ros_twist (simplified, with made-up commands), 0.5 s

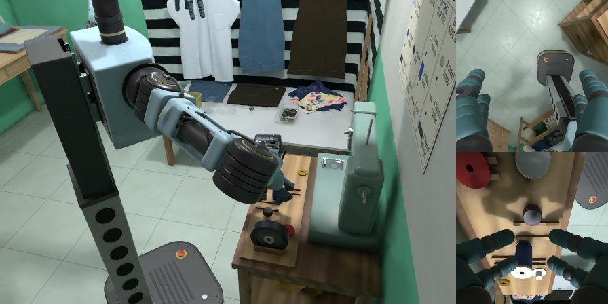R 337 -278 57, 12 12 -99, -71 70 0, 34, tips 18 -25 109, 19 25 110, -19 25 110, -19 -25 110. L 381 292 475, 0 0 -100, 0 -100 0, 112, tips 19 66 131, 19 -66 131, -19 -66 131, -19 66 131. Base. Camera -116 -927 819, 36 72 -59, 87 -48 -5

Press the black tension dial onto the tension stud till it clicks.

right_twist: {linear: {x: -0.001, y: 0.001, z: -0.046}, angular: {x: 0.00, y: 0.01, z: 0.00}}
right_gripper: {position: 0.034}
right_thumb: {thumb_x: 0.000, thumb_y: 0.000, thumb_z: 0.000}
right_index: {index_x: 0.000, index_y: 0.000, index_z: 0.000}
right_middle: {middle_x: 0.000, middle_y: 0.000, middle_z: 0.000}
right_ring: {ring_x: 0.000, ring_y: 0.000, ring_z: 0.000}
left_twist: {linear: {x: 0.001, y: 0.000, z: 0.000}, angular: {x: 0.00, y: 0.00, z: 0.00}}
left_gripper: {position: 0.112}
left_thumb: {thumb_x: 0.000, thumb_y: 0.000, thumb_z: 0.000}
left_index: {index_x: 0.000, index_y: 0.000, index_z: 0.000}
left_middle: {middle_x: 0.000, middle_y: 0.000, middle_z: 0.000}
left_ring: {ring_x: 0.000, ring_y: 0.000, ring_z: 0.000}
cmd_vel: {linear: {x: 0.000, y: 0.000}, angular: {z: 0.000}}
